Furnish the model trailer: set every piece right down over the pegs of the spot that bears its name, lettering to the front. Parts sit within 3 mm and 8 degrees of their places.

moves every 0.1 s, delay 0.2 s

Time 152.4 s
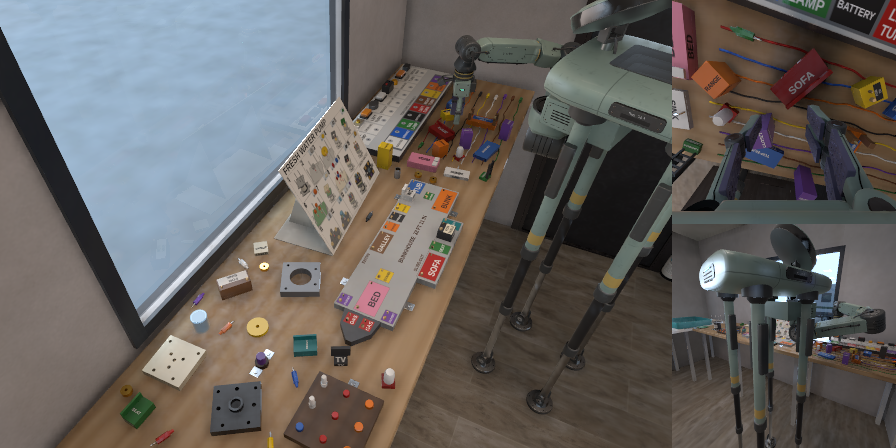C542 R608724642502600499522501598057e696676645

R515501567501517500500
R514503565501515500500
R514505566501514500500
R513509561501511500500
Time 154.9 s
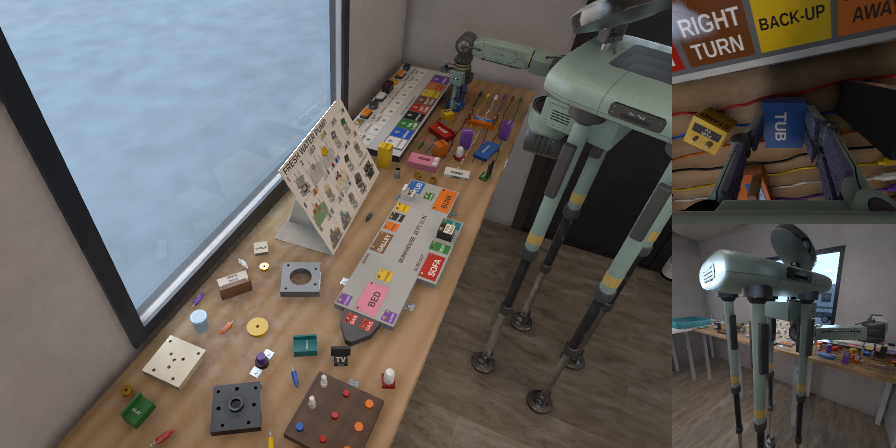C542 R621744697500600499561500579048e696688648

hold
hold
R500487500
R500473500
R499462497500499500500
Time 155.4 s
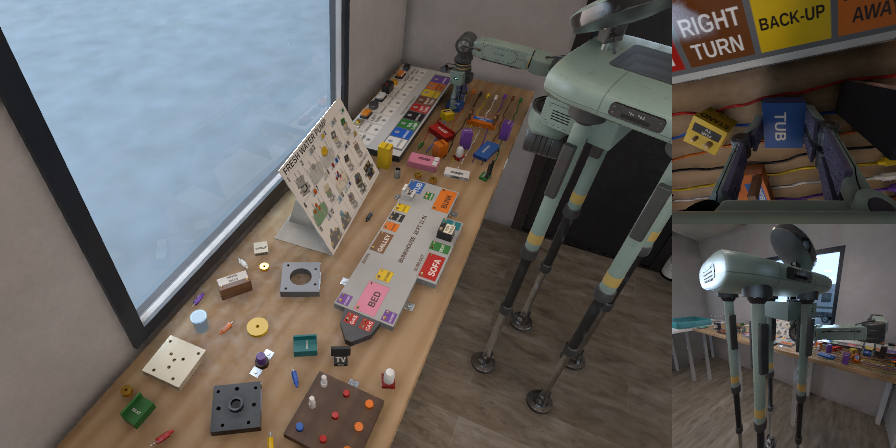C542 R621744697500600499561500579047e696688648

R496460491500498500490
R489468476500494500500
R482479459500490500500
R477489448500486500500
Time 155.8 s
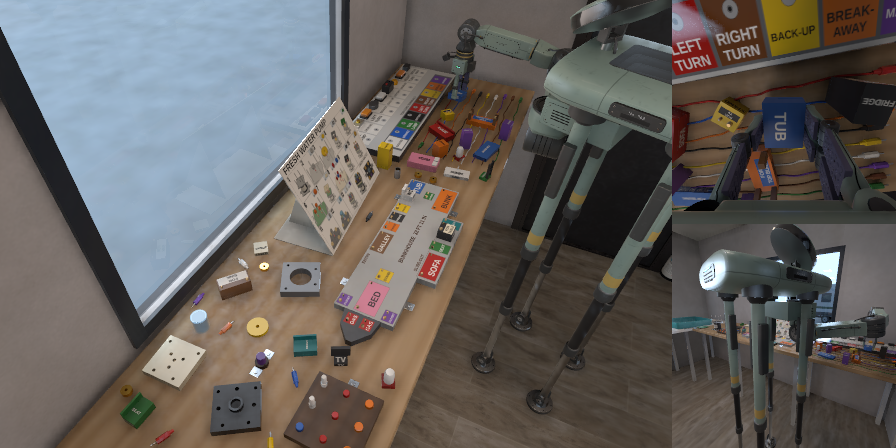C542 R620729696500600500560500580047e695681647

R474494442499482500500e498500501
R474498441499479500500
R474500440499477500500
R474500441499476500500
